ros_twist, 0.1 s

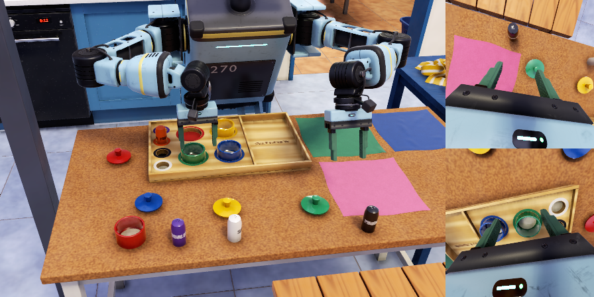R 459 -178 113, 6 0 -100, 2 -100 0, 84. L 648 202 164, 43 0 -90, 0 -100 0, 69. Base. Camera 1542 -266 838, -82 12 -57, 15 99 0

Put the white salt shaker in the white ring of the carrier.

right_twist: {linear: {x: 0.203, y: 0.048, z: -0.002}, angular: {x: 0.02, y: -0.23, z: 0.03}}
right_gripper: {position: 0.084}
left_twist: {linear: {x: 0.000, y: 0.000, z: 0.000}, angular: {x: 0.00, y: 0.00, z: 0.00}}
left_gripper: {position: 0.069}
cmd_vel: {linear: {x: 0.000, y: 0.000}, angular: {z: 0.00}}
